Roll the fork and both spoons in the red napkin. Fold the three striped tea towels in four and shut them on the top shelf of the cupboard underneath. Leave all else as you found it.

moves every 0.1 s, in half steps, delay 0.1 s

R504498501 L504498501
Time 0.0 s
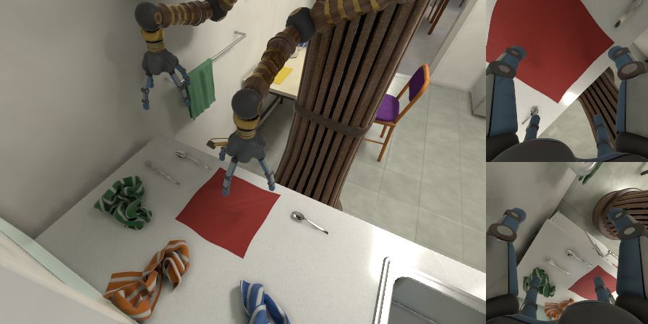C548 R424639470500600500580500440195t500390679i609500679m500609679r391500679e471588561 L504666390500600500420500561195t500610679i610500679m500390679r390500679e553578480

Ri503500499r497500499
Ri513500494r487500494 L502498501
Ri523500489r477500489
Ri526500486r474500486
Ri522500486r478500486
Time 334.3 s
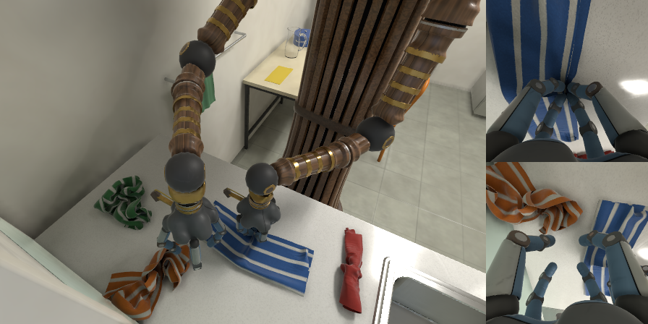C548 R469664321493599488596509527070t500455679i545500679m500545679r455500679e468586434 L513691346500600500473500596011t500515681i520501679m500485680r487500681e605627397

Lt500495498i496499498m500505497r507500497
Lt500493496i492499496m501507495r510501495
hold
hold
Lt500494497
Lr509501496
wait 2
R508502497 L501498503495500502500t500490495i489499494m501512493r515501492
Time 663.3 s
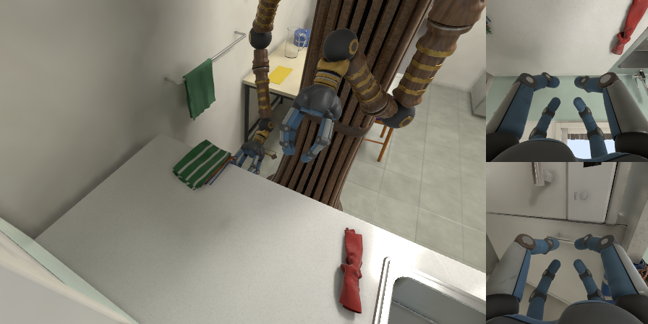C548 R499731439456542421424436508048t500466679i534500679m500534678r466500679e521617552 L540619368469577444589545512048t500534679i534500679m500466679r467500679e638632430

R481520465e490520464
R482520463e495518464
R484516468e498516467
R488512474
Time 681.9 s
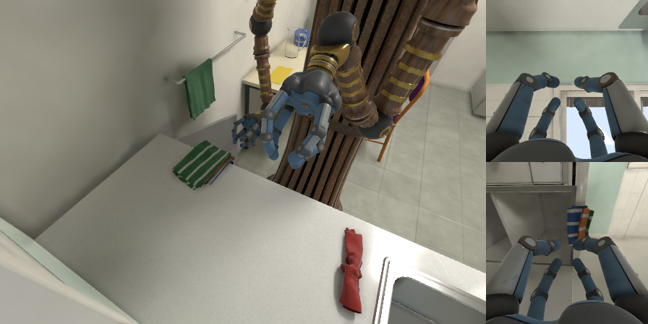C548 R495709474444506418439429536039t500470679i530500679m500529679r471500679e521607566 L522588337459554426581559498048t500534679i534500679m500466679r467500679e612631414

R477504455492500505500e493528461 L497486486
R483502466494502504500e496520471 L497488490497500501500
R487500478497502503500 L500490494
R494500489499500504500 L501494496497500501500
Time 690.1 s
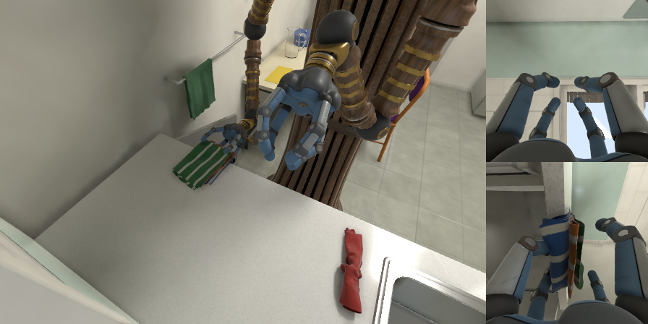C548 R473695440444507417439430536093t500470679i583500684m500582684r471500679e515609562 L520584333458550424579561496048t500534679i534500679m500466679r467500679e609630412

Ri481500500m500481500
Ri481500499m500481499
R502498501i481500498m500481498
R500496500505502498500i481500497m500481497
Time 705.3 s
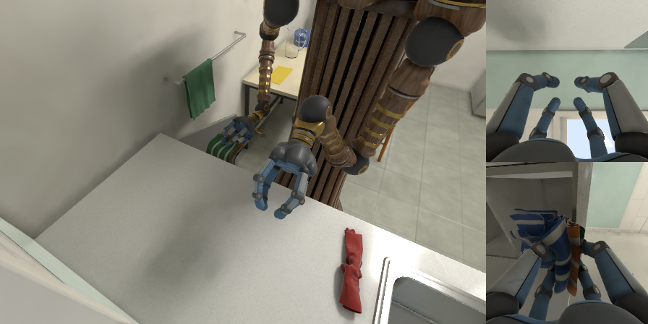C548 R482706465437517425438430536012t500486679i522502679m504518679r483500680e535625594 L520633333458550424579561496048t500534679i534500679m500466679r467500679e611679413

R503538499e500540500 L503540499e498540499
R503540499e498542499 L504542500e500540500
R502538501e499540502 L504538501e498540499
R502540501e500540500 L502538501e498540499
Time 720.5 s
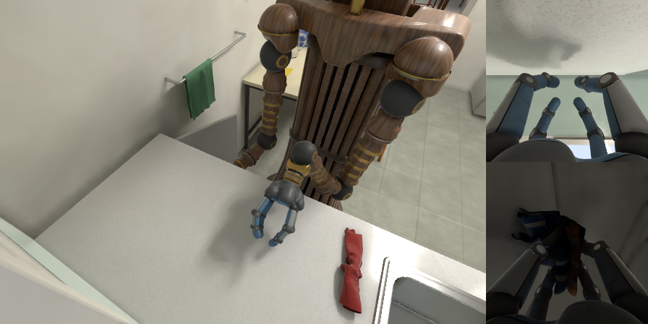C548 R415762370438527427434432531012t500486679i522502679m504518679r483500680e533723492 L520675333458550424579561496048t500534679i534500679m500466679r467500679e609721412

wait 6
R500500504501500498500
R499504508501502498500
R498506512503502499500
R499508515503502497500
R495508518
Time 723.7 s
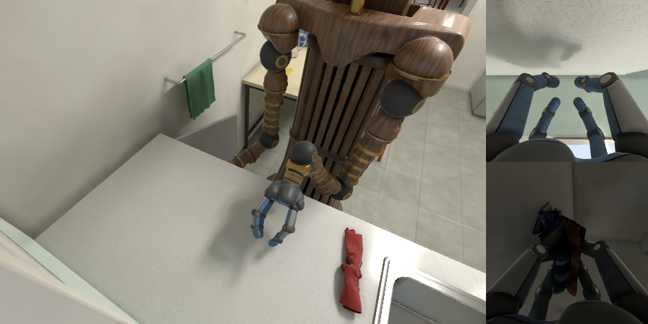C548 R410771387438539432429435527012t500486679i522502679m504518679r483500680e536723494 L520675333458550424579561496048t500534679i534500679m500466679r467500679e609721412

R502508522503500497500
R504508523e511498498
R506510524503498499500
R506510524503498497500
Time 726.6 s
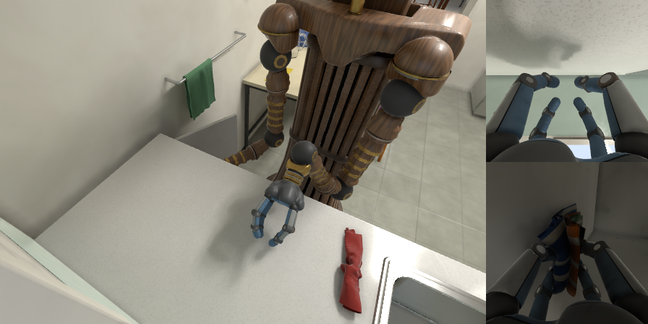C548 R414780403445553435422440517012t500486679i521502679m504518679r483500680e543723496 L520675333458550424579561496048t500534679i534500679m500466679r467500679e609721412

R506514511512498492500
R505516510512498492500
R503516508510498491500
R501514503507500492500
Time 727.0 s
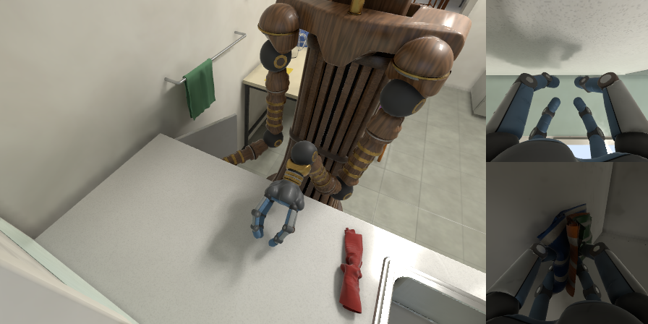C548 R415784406450562439418444511011t500486679i518505678m504517679r484499680e541723496 L520675333458550424579561496048t500534679i534500679m500466679r467500679e609721412

R500510500507500494500
R500506500506500496500
hold
hold
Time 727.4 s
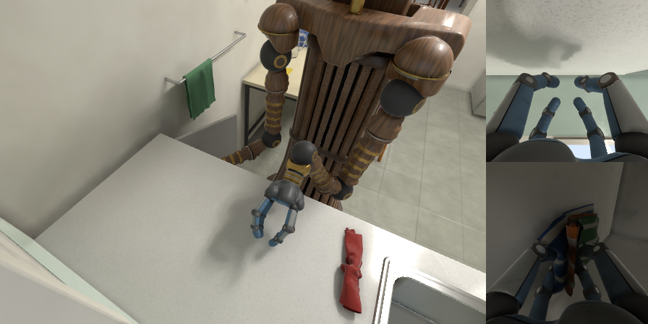C548 R415787406453567442415447508012t500485679i518505678m505517678r484499680e539723495 L520675333458550424579561496048t500534679i534500679m500466679r467500679e609721412

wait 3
Ri504495500m495504500
hold
Rm495504500
Ri504494500m494504500
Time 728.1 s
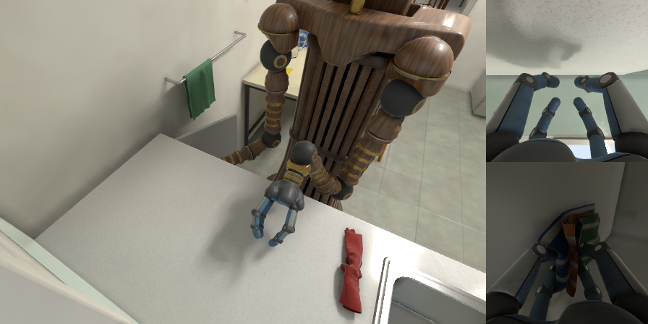C548 R415787406453567443415448508012t500489677i522506678m506521679r490499677e539723495 L520675333458550424579561496048t500534679i534500679m500466679r467500679e609721412

Ri504494500m494504500
Ri504494500m494504500
Ri504494500m494504500
Ri504495500m494504500
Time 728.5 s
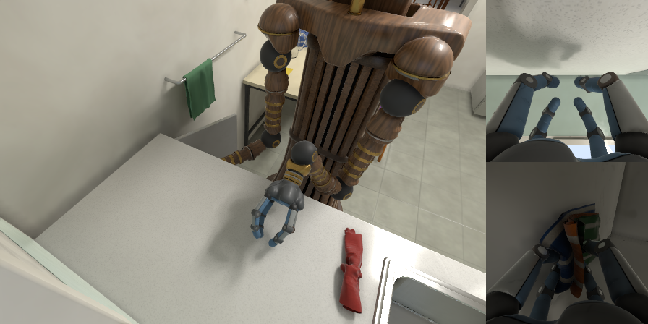C548 R415787406453567443415448508016t500492676i528505678m506527679r491503676e539723495 L520675333458550424579561496048t500534679i534500679m500466679r467500679e609721412

Ri504496500m494504500
Ri504496500m495504500
Ri504497499m496504499
Ri504497499m496504499
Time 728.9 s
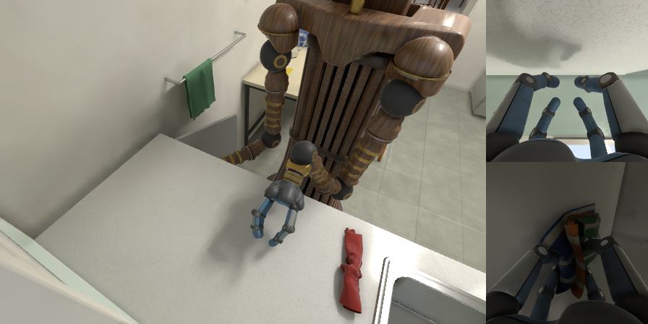C548 R415787406453567443415448508020t500493675i533503679m504533680r491504676e539723495 L520675333458550424579561496048t500534679i534500679m500466679r467500679e609721412

Ri504498500m497504500
Ri504499500m497504500
Ri505499500m498504500
Rm498504499
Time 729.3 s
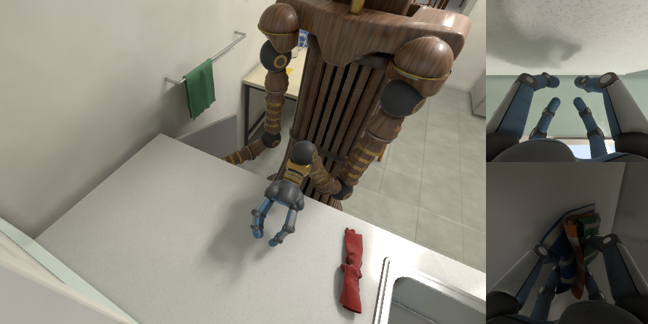C548 R415787406453567443415448508024t500494675i537501678m502537679r492505676e539723495 L520675333458550424579561496048t500534679i534500679m500466679r467500679e609721412

Ri505499500m499504499e495500509
Ri506500500m499504499
Ri506500501m500505500
Ri506500501m500506500e495500509
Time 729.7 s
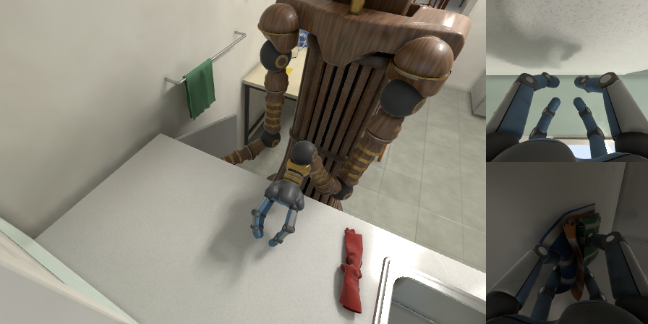C548 R415787406453567443415448508029t500494674i543500678m500542678r492506675e538723496 L520675333458550424579561496048t500534679i534500679m500466679r467500679e609721412

Ri506500500m500506500
Ri506500500m500506500
Ri506500500m500506500e495500509
Ri507500500m500507500
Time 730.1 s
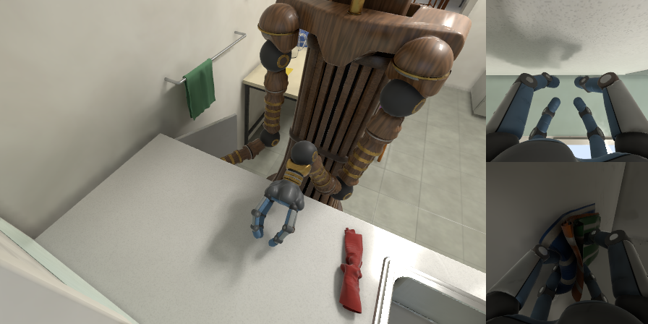C548 R415787406453567443415448508035t500494674i550500678m500549678r492506675e538723497 L520675333458550424579561496048t500534679i534500679m500466679r467500679e609721412

Ri507500500m500507500
R507498509i506500500m500507500e504500512
R521496523
R537496542
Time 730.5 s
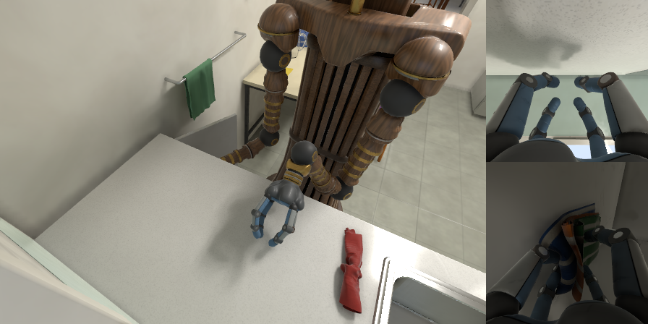C548 R416787407453567443415448508043t500494674i558500679m500557678r492506675e537723499 L520675333458550424579561496048t500534679i534500679m500466679r467500679e609721412

R550496560
R557494569 L504498501
R558492571497500501500
R557488564497500503500e560482555
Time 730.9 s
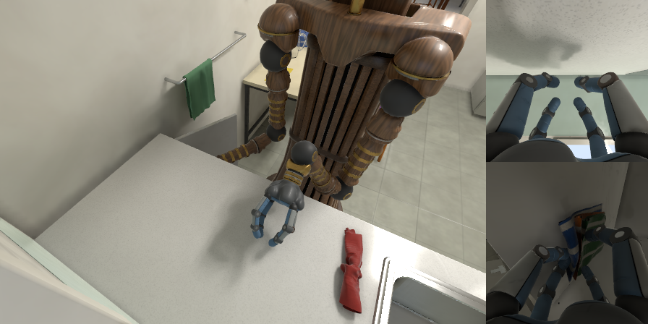C548 R426786419453567443415448508046t500494675i559500679m500559678r493506675e549722508 L520675333458550424579561496048t500534679i534500679m500466679r467500679e609721412

R548480555497500503500e550480553
R536478540497500503500e537482544
R525484529497500503500e523486535
R515490516e512492524
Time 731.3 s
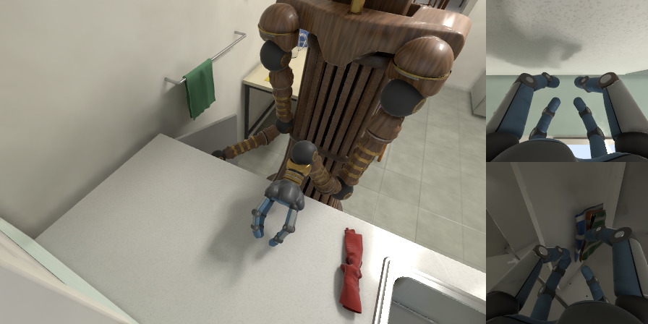C548 R436783431452565442416446509046t500494675i559500679m500559678r493506675e560718519 L520675333458550424579561496048t500534679i534500679m500466679r467500679e610721412

R506496507
hold
hold
R502498501
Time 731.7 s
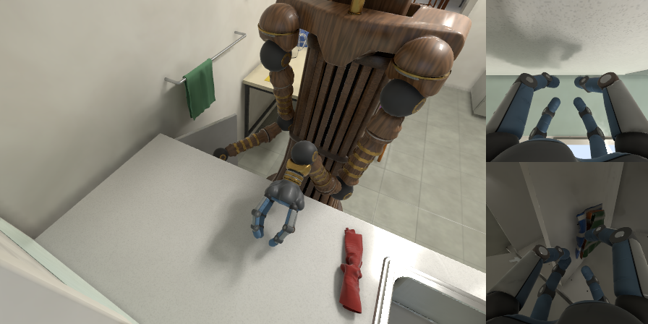C548 R437782433452564441416446509046t500494675i559500679m500559678r493506675e562716522 L520675333458550424579561496048t500534679i534500679m500466679r467500679e609721412

R506492502t500474505i473500500m500473500r474496503
R509484505497500503500t500476504r474497504
R514474508494500504500t500477504i477500500m500477500r476497504
R522464510493500506500t500492499r488498502
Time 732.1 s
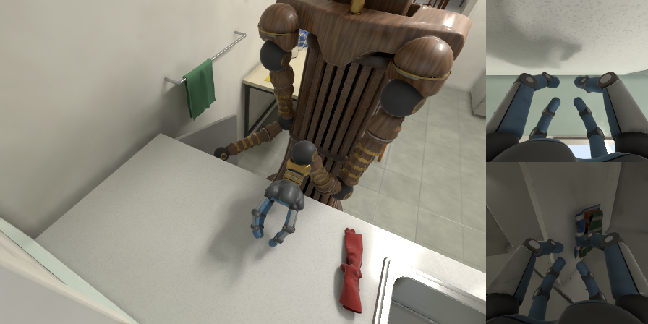C548 R439780434451563440417445510046t500473679i538500679m500538679r474503677e563716523 L520675333458550424579561496048t500534679i534500679m500466679r467500679e609721412

R525458514493500506500t500498499r496497501e522482538
R525456514491500507500t500498500
R523454513491500507500
R523456513491500507500
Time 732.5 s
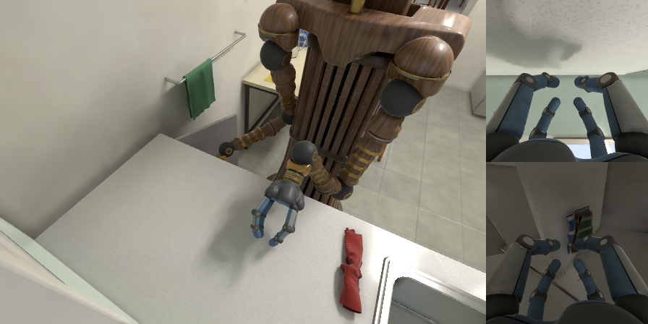C548 R443772436449558437419443513045t500469678i533500679m500533679r467500679e568712531 L520675333458550424579561496048t500534679i534500679m500466679r467500679e610721412

R525456514491500507500
R526458516491498507500
R528460517490496509500
R530462516488496508500
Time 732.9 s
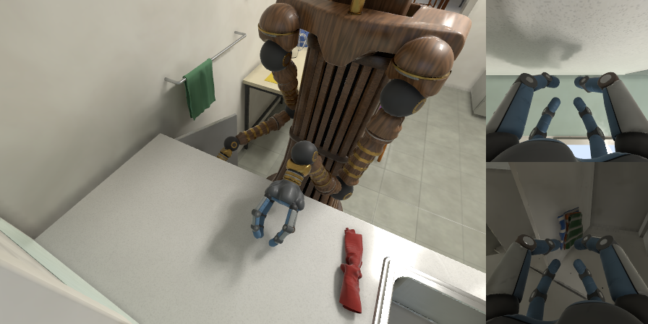C548 R449761439446551433422439517046t500467679i533500679m500533679r467500679e574707538 L520675333458550424579561496048t500534679i534500679m500466679r467500679e609721412

R528464515490498509500
R523468513491498507500
R518474509492498505500
R514482509494498504500
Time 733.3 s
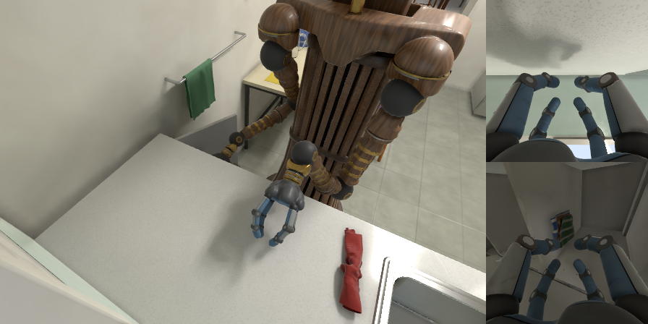C548 R454753442445543429425436520046t500467679i533500679m500533679r467500679e576701548 L520675333458550424579561496048t500534679i534500679m500466679r467500679e609721412

R509488505497498503500
hold
hold
hold
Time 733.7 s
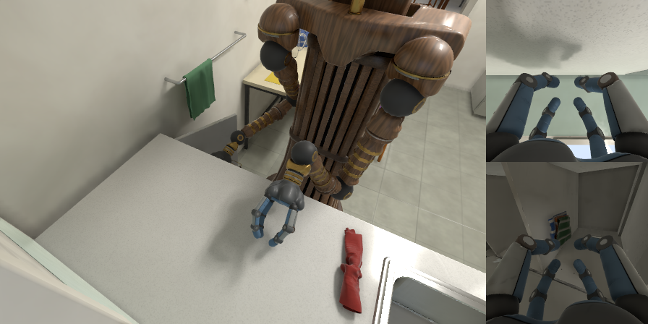C548 R455752443445541427426436520046t500467679i533500679m500533679r467500679e576698553 L520675333458550424579561496048t500534679i534500679m500466679r467500679e609721412

R509500505499504502500
R517500513496508505500
R525502518493510506500
R532504523493512508500
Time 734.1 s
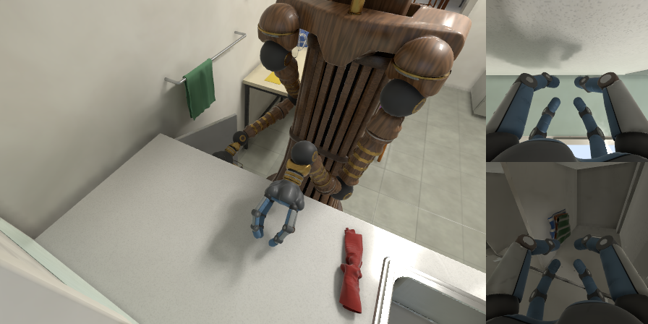C548 R457752445441538429428435524046t500467679i533500679m500533679r467500679e578696554 L520675333458550424579561496048t500534679i534500679m500466679r467500679e609721412

R532504527493516508500
R535504526491516507500
R535506526491510507500
R535506526493502508500
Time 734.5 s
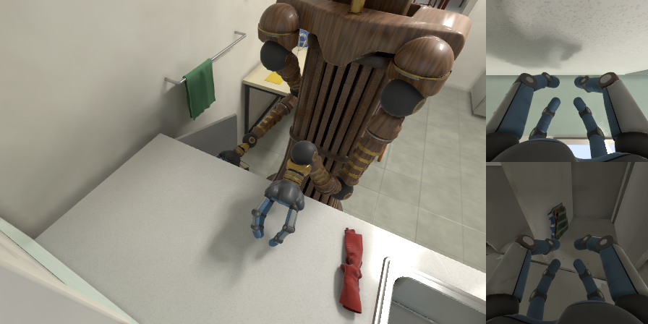C548 R464752450432531434435433535046t500467679i533500679m500533679r467500679e581690561 L520675333458550424579561496048t500534679i534500679m500466679r467500679e609721412

R533506525493496508500
R531508525491492507500e419466572
R531506525491490507500e422468558
R534506524493490508500e426470549
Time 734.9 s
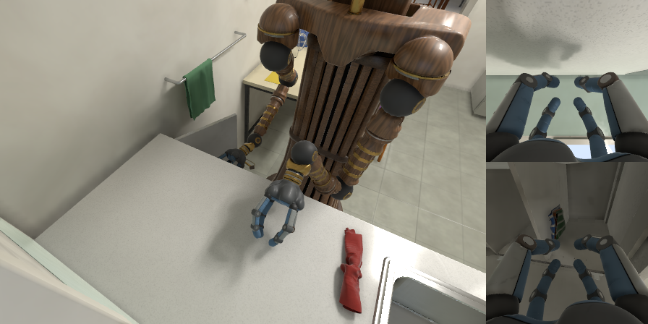C548 R471754456433523430437432537046t500467679i533500679m500533679r467500679e566681578 L520675333458550424579561496048t500534679i534500679m500466679r467500679e609721412

R531506520493492508500
R523504517493492506500
R518502513496494505500
R514502509499496504500
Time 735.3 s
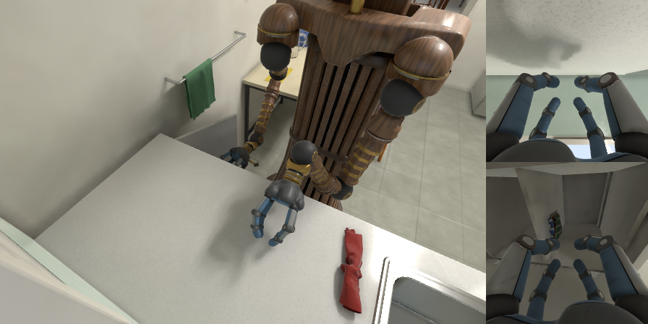C548 R476755460437517424438430536046t500467679i533500679m500533679r467500679e552676586 L520675333458550424579561496048t500534679i534500679m500466679r467500679e609721412

hold
hold
hold
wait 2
R503494499 L503496499
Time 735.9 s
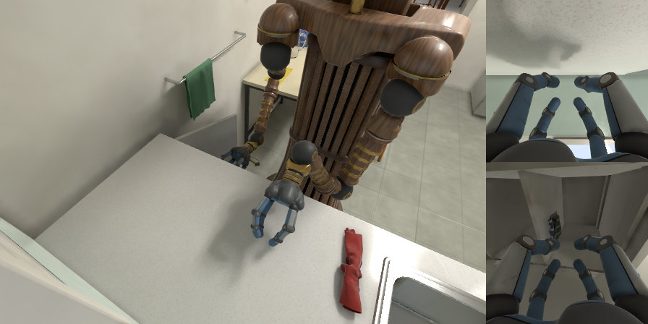C548 R477755461437516424438430536046t500467679i533500679m500533679r467500679e549675587 L520675333458550424579561496048t500534679i534500679m500466679r467500679e609721412

R503488499e497490501 L503488499e498490499
R502482501e496480500 L503480499e500480500
R502476501e496474499 L502474501e502472501
R502468501e500470500 L504470501e502468501
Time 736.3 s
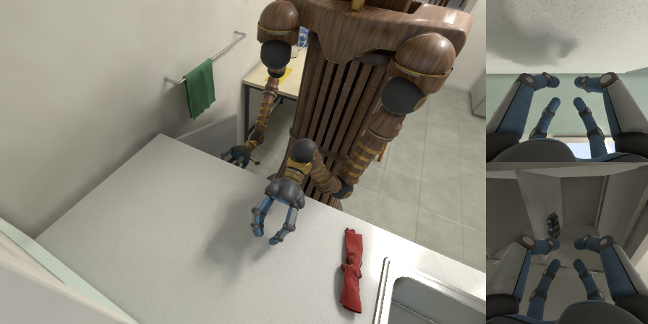C548 R477752461437516424438430536046t500467679i533500679m500533679r467500679e549673587 L520672333458550424579561496048t500534679i534500679m500466679r467500679e609719412

R503462499e500464500 L504464501e500464500
R503456499e502460501 L504456500e496460499
R502450501e504456501 L503450499e491458495
R502452501e504456501 L503452499e493458495
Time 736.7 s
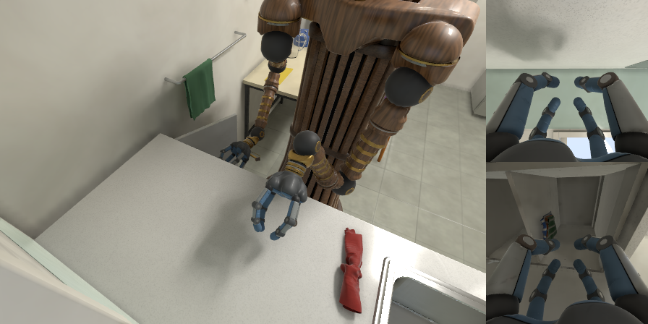C548 R478743461437516424438430536046t500467679i533500679m500533679r467500679e549665587 L520663333458550424579561496048t500534679i534500679m500466679r467500679e609711412

R502456501e502458501 L503456499e496458499
R502458501e498460499 L502460501e500460500
R502460501e498460499 L502462501e502460501
R503460499e498460499 L504460500e502460501
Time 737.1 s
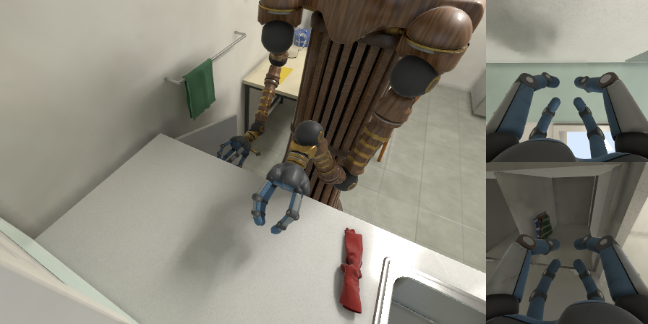C548 R477734461437516424438430536046t500467679i533500679m500533679r467500679e550656588 L520653333458550424579561496048t500534679i534500679m500466679r467500679e608702411

R503458499e500460500 L504458500e500458500
R502456501e502458501 L504458500e498458499
R502458501e500460500 L503460499e500460500
R503460499e498462499 L502460501e500460500
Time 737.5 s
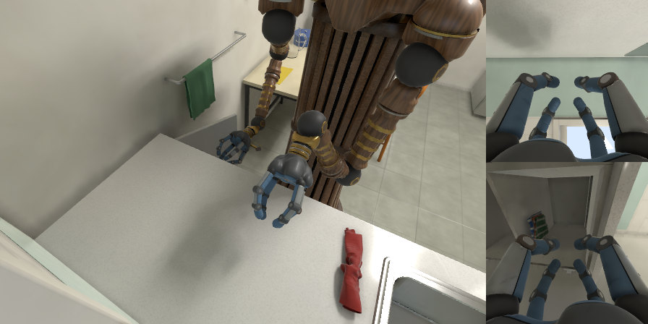C548 R477726461437516424438430536046t500467679i533500679m500533679r467500679e550647588 L520646333458550424579561496048t500534679i534500679m500466679r467500679e608693411

R503462499e498462499 L502462501e501460503
R502458501e500460500 L504458500e498460499
R502458501e502460501 L504458500e498460499
R502458501e500460500 L502458501e498460499
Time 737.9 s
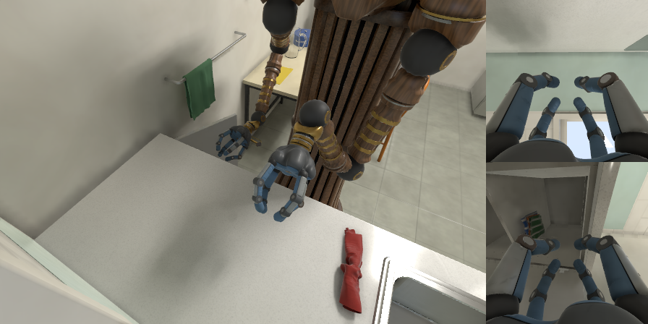C548 R477716461437516424438430536046t500467679i533500679m500533679r467500679e550638588 L520636333458550424579561496048t500534679i534500679m500466679r467500679e608684411

R503460499e498460499 L502460501e500460500
R503460499e498460499 L504462500e502460501
R503460499e500460500 L504462500e502460501
R502460501e500460500 L503460499e500460500
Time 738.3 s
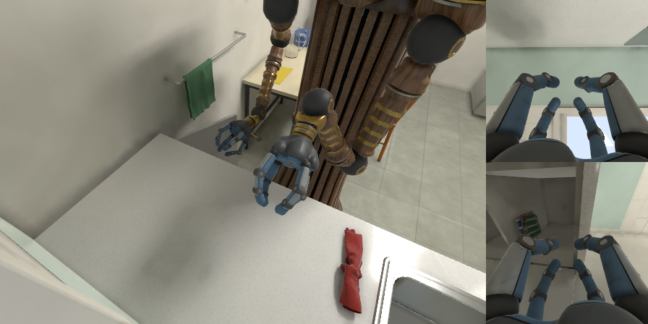C548 R477708461437516424438430536046t500467679i533500679m500533679r467500679e550629588 L520627333458550424579561496048t500534679i534500679m500466679r467500679e608676411

R502460501e500460500 L502460501e500460500
R502460501e500460500 L504460501e502460501
R503458499e500460500 L504458500e500460500
R503458499e500460500 L504458500e500460500
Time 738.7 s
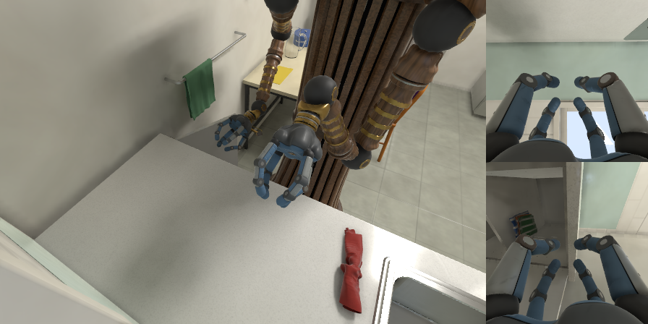C548 R477699461437516424438430536046t500467679i533500679m500533679r467500679e550621588 L520619333458550424579561496048t500534679i534500679m500466679r467500679e608667411

R503458499e500460500 L503458499e498460499
R502460501e500460500 L503460499e500460500
R502458501e500460500 L504460500e500460500
R503458499e500460500 L504460501e500460500
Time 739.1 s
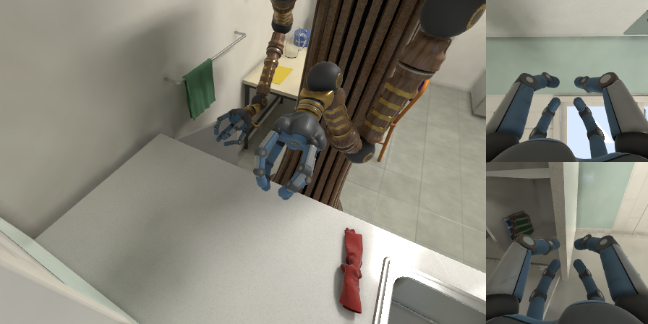C548 R477690461437516424438430536046t500467679i533500679m500533679r467500679e550612588 L520610333458550424579561496048t500534679i534500679m500466679r467500679e608658411

R504458500e500460500 L504460501e500460500
R504460500e500460500 L503460499e500460500
R502458501e500460500 L504458500e500460500
R502458501e500460500 L504458500e500460500
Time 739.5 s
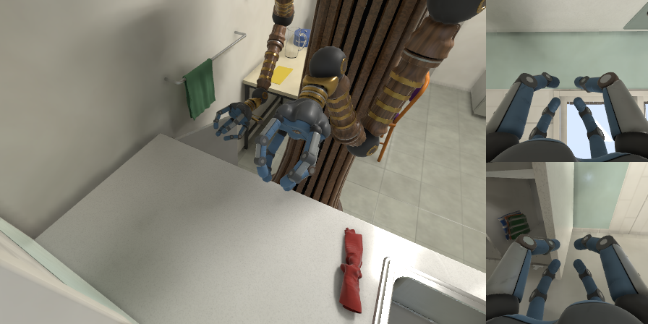C548 R477682461437516424438430536046t500467679i533500679m500533679r467500679e550603588 L520601333458550424579561496048t500534679i534500679m500466679r467500679e608650411

R502460501e498460499 L504460500e500460500
R503462499e498462499 L503462499e502460501
R503460499e498460499 L503462499e501460503
R504460500e500460500 L504462500e501460503
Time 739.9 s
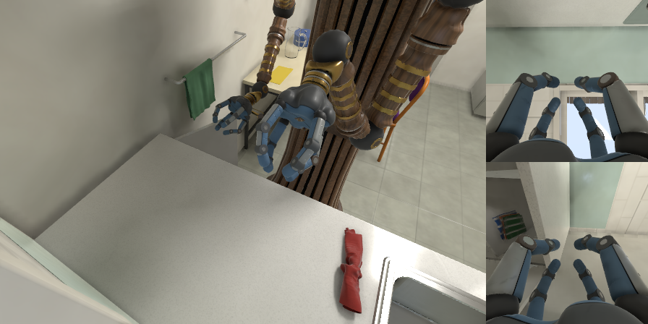C548 R477674461437516424438430536046t500467679i533500679m500533679r467500679e550595588 L520593333458550424579561496048t500534679i534500679m500466679r467500679e608641411

R504464501e498462499 L504464501e504462501
R502470501e497466497 L504470501e509462505
R503476499e497474497 L504478500e507470505
R503484499e498484499 L504484500e504482501
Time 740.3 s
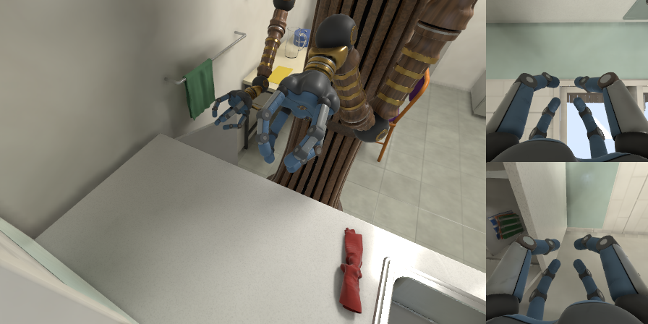C548 R477667461437516424438430536046t500467679i533500679m500533679r467500679e549587587 L520586333458550424579561496048t500534679i534500679m500466679r467500679e609632412

Re500494500
hold
hold
hold
R510506508i499500500r501500500
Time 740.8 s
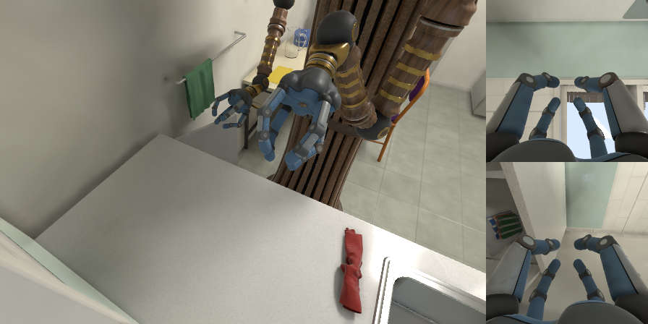C548 R477665461437516424438430536046t500467679i533500679m500533679r467500679e549585587 L520584333458550424579561496048t500534679i534500679m500466679r467500679e610630412

R520518516500498500500t500505498i492500497m500492497r509500497
R531532527500496500500t500502500i498500500m500498500r502500500
R536542535t500505498i492500497m500492497r508500497
R537546538501496498500t500510496i484500493m500485493r516500493
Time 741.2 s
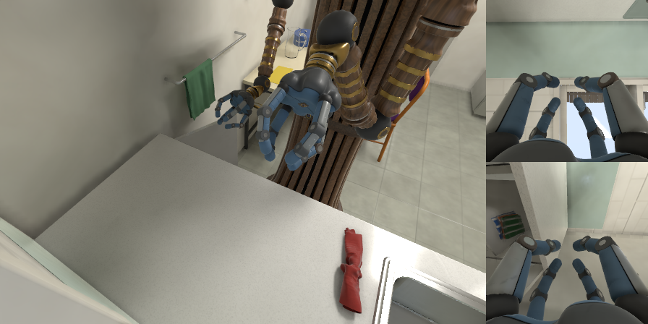C548 R480668464438516423438430535041t500469678i529500678m500530678r471500678e547584588 L520584333458550424579561496048t500534679i534500679m500466679r467500679e609630412

R537544538t500499501i502500501m500502501r498500501
R540544536502496501500
R540546536502496501500
R538546536500496500500
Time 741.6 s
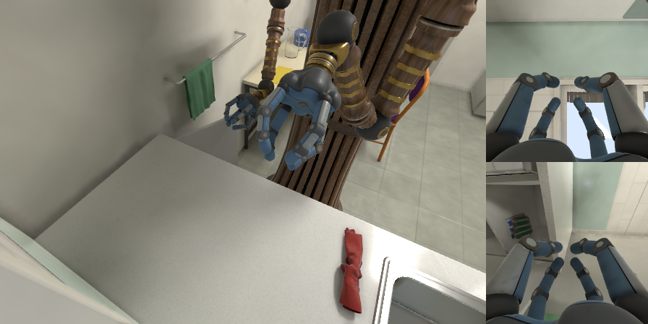C548 R489679473441517421437430533035t500472678i526500677m500526677r474500677e544584588 L520584333458550424579561496048t500534679i534500679m500466679r467500679e609630412

R538546536501496498500
R536542540503496499500e486506497
R535540543503496497500
R534538545505498498500
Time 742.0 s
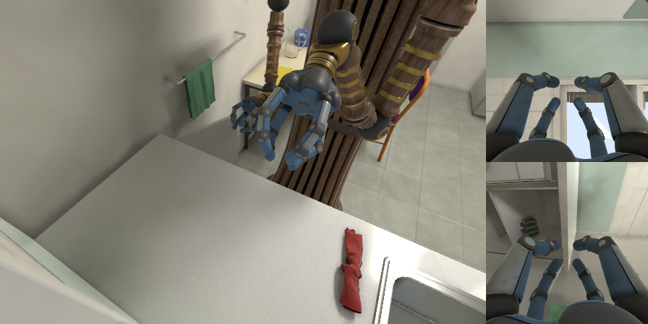C548 R496689481443517420435430531041t500470679i530500679m500530679r470500679e542586587 L520584333458550424579561496048t500534679i534500679m500466679r467500679e609630412

R535534548505498498500
R536532550506498496500
R536534552506496496500
R535534550506496496500
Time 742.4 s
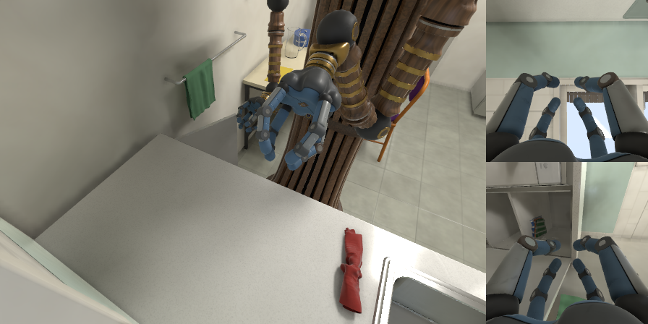C548 R504697492445521419433431527041t500470679i530500679m500531679r470500679e542586587 L520584333458550424579561496048t500534679i534500679m500466679r467500679e610630412

R533534549505496498500
R533532549505498498500e497506497
R532532551506498496500
R515530555508494495500
